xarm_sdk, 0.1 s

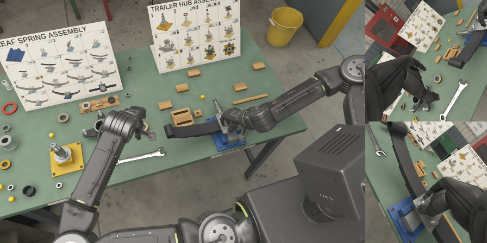R 426 -1 112, 0 1 -100, 90 43 0, 12, tips 13 21 105, 12 55 106, 6 37 62, -8 35 55, -18 34 49. L 452 310 233, 0 0 -100, -90 43 0, 45, tips 13 0 104, 13 -79 106, 6 -37 62, -8 -34 55, -18 -33 50. Base. Camera 41 323 988, 45 -17 -88, -30 -95 3
right.set_servo_cartesian([425.6, -0.9, 111.8, 180.0, -0.5, 115.2])
right.set_gripper_position(126)
right.move_thumb(13.1, 21.2, 104.7)
right.move_index(12.4, 54.8, 106.1)
right.move_middle(5.9, 36.7, 61.8)
right.move_ring(-8.3, 34.6, 54.8)
right.move_little(-18.1, 33.6, 49.5)
left.set_servo_cartesian([452.3, 310.5, 233.3, 179.9, -0.3, -115.3])
left.set_gripper_position(475)
left.move_thumb(12.8, 0.0, 104.4)
left.move_index(12.7, -78.7, 105.5)
left.move_middle(5.6, -36.5, 62.0)
left.move_ring(-8.0, -33.6, 55.1)
left.move_little(-17.7, -33.2, 49.7)
base.move(0.0, 0.0, 0.0)

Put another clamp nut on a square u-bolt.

right.set_servo_cartesian([427.1, -1.4, 113.5, 180.0, -0.5, 115.2])
right.set_gripper_position(140)
right.move_thumb(13.1, 21.4, 104.7)
right.move_index(12.4, 57.4, 106.1)
right.move_middle(5.9, 36.7, 61.4)
right.move_ring(-8.3, 33.7, 55.8)
right.move_little(-18.1, 32.6, 50.5)
left.set_servo_cartesian([452.3, 310.4, 233.3, 179.9, -0.3, -115.3])
left.set_gripper_position(472)
left.move_thumb(12.8, -0.1, 104.4)
left.move_index(12.7, -78.9, 105.5)
left.move_middle(5.6, -36.4, 61.3)
left.move_ring(-8.1, -33.6, 54.4)
left.move_little(-17.5, -33.2, 49.8)
base.move(0.0, 0.1, 0.0)
